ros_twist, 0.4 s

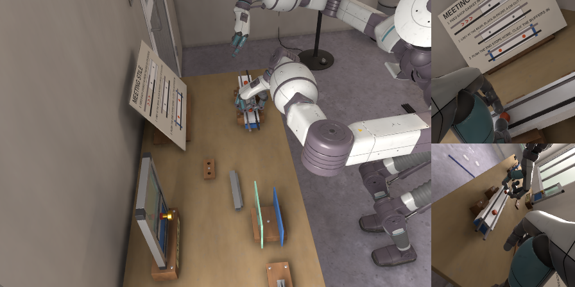R 739 -489 143, 44 0 -90, 3 100 1, 47, tips 22 12 153, 22 104 155, 9 55 93. L 705 -125 73, 1 -1 -100, -99 -11 -1, 1, tips 24 -44 133, 27 -75 134, 9 -56 79. Base. Camera 810 964 1024, 3 -70 -71, -99 5 -10

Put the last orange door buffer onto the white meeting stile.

right_twist: {linear: {x: 0.000, y: 0.000, z: 0.000}, angular: {x: 0.00, y: 0.00, z: 0.00}}
right_gripper: {position: 0.047}
right_thumb: {thumb_x: 0.000, thumb_y: 0.000, thumb_z: 0.000}
right_index: {index_x: 0.000, index_y: 0.000, index_z: 0.000}
right_middle: {middle_x: 0.000, middle_y: 0.000, middle_z: 0.000}
left_twist: {linear: {x: 0.001, y: 0.000, z: 0.031}, angular: {x: 0.00, y: 0.00, z: 0.00}}
left_gripper: {position: 0.000}
left_thumb: {thumb_x: 0.000, thumb_y: 0.000, thumb_z: 0.000}
left_index: {index_x: 0.000, index_y: 0.000, index_z: 0.000}
left_middle: {middle_x: 0.000, middle_y: 0.000, middle_z: 0.000}
cmd_vel: {linear: {x: 0.000, y: 0.000}, angular: {z: 0.000}}
